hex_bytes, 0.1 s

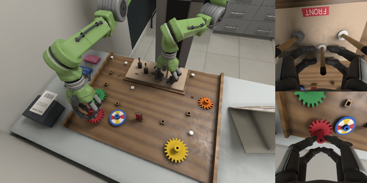R -236 492 225, -1 96 -26, 100 0 -4, 16, tips 18 -17 146, 18 15 146, -18 6 143, -18 -6 143. L 87 558 425, -4 100 -8, 90 0 -43, 30, tips 18 25 131, 18 -21 131, -18 -18 129, -18 18 130. Base. Camera 596, -8 84 54, 100 9 0

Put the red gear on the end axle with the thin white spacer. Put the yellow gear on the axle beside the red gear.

86C93D7737DF7F876FFDE8008008008008008008008008008008008007E880D74C800800800BA38008008008008008008007F3805800800800800800800
